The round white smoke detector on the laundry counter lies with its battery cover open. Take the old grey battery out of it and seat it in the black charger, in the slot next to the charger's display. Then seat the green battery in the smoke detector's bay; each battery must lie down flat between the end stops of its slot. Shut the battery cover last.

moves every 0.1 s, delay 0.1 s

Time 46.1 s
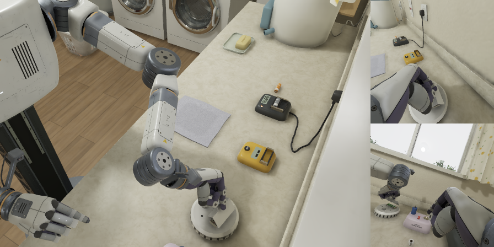C547 R446660326577564499558431457000t521544580i517548625m506544575r490540566l477538560e317657309 L522683347541581458432497427000t521456580i517452624m506457575r490460566l478461560e485639430

L493511506
L495512504
L497510502
L499509501
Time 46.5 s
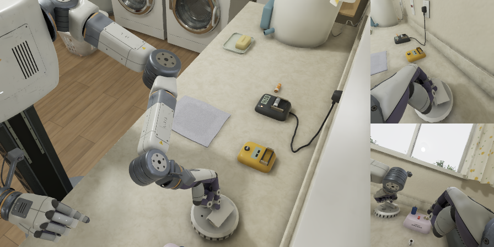C547 R446660326576564499558431457000t521544580i517548625m506544575r490540566l477538560e317657309 L521687349541581458432497427000t521456580i517452624m506457575r490460566l478461560e484642432

L500509501
L499510500e499501499
L499513500
L499516499
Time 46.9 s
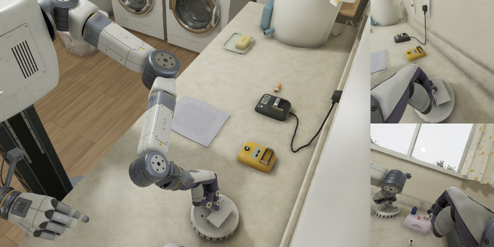C547 R445660327577564499558431457000t521544580i517548625m506544575r490540566l477538560e317657309 L521688349542580458432497426000t521456580i518454624m506457575r490460566l478461560e484642432

L499518499
L498518498i499497501
L498518498i498494502
L498518497i498493502
